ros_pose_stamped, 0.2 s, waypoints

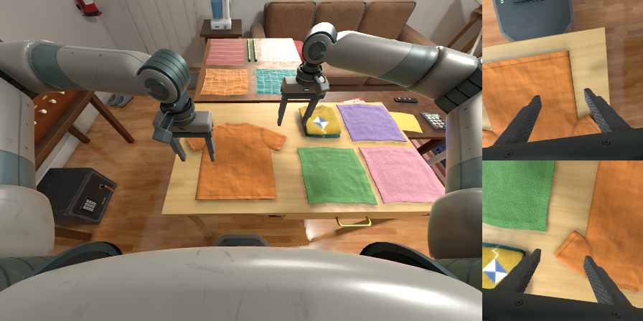R 580 -193 900, 0 -1 -100, 0 100 -1, 82. L 408 137 916, 0 1 -100, 0 100 1, 82. Base. Head 0 57. Camera 125 0 1340, 54 0 -84, 0 -100 0
right_pose: {position: {x: 0.5800, y: -0.1931, z: 0.9002}, orientation: {x: 0.000, y: -1.000, z: 0.003, w: 0.000}}
right_gripper: {position: 0.0820}
left_pose: {position: {x: 0.4085, y: 0.1373, z: 0.9161}, orientation: {x: -0.001, y: 1.000, z: 0.003, w: 0.001}}
left_gripper: {position: 0.0820}
base: {forward: 0.0000, left: 0.0000, turn_left: 0.000}
head: {pan: 0.001, tilt: 1.001}

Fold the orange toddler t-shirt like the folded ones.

right_pose: {position: {x: 0.5841, y: -0.1914, z: 0.8811}, orientation: {x: 0.000, y: -1.000, z: 0.003, w: 0.001}}
right_gripper: {position: 0.0760}
left_pose: {position: {x: 0.3926, y: 0.0831, z: 0.8973}, orientation: {x: 0.003, y: 1.000, z: -0.001, w: 0.001}}
left_gripper: {position: 0.0760}
base: {forward: -0.0001, left: -0.0002, turn_left: 0.000}
head: {pan: 0.001, tilt: 0.998}
